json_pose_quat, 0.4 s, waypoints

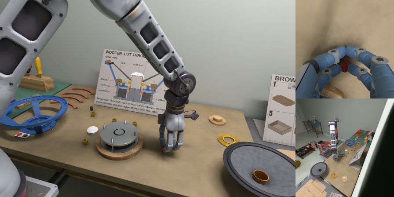R 648 -410 34, -1 3 -100, -87 -49 0, 0, tips 18 -4 146, 18 8 147, -18 12 146, -18 -13 146. Base. Camera 108 -455 488, 87 21 -45, 26 -96 5
{"arm": {"position": [0.648, -0.410, 0.034], "rotation": [0.008, -0.863, 0.506, 0.011], "gripper": 0.000, "thumb": [0.018, -0.004, 0.146], "index": [0.018, 0.008, 0.147], "middle": [-0.018, 0.012, 0.146], "ring": [-0.018, -0.013, 0.146]}, "base": [0.000, 0.000, 0.000]}

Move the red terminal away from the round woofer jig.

{"arm": {"position": [0.648, -0.412, 0.023], "rotation": [0.007, -0.863, 0.505, 0.010], "thumb": [0.018, 0.002, 0.144], "index": [0.018, -0.001, 0.143], "middle": [-0.018, 0.004, 0.144], "ring": [-0.018, -0.006, 0.143]}}
